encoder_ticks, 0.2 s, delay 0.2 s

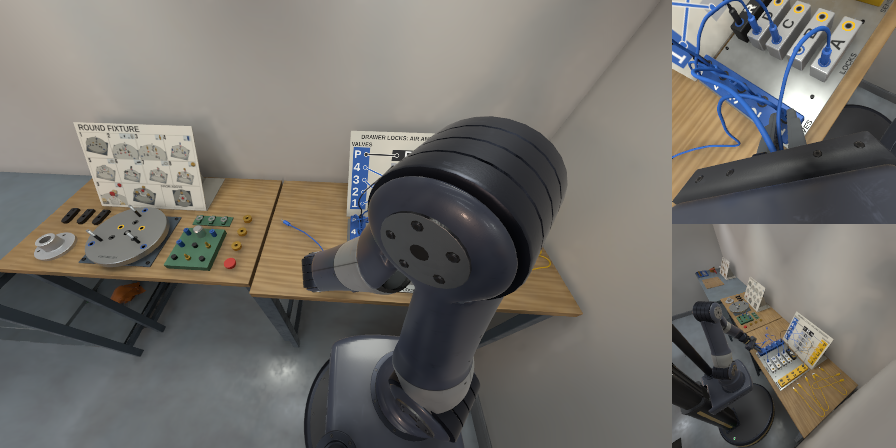R joints -50 22 126 -55 50 135, 333 111 73, 47 -41 -78, -67 -75 0, 12. Torso joints 503. Base. Camera 16 159 662, 63 4 -78, 6 -100 0
1477,2295,3477,1424,2613,3585,12,503,0,0,2048

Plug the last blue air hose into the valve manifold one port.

1478,2305,3479,1416,2603,3598,0,502,0,0,2048
